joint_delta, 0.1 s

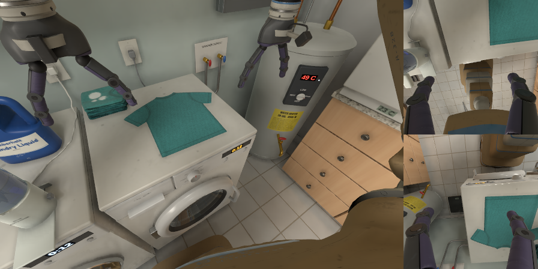R joints 140 -9 127 80 74 51 118, 427 -367 234, 0 0 -100, 0 100 0, 126, tips 0 -74 146, 0 74 147. L joints 145 -14 -129 62 -74 69 -114, 403 69 275, 0 0 -100, 0 -100 0, 126, tips 0 75 146, 0 -74 147. Torso joints 455. Base. Head -23 48. Camera 96 -28 473, 61 -27 -74, -40 -92 0

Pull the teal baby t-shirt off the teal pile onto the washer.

R498505503493500503503500 L499494493493503506499500 B513470509
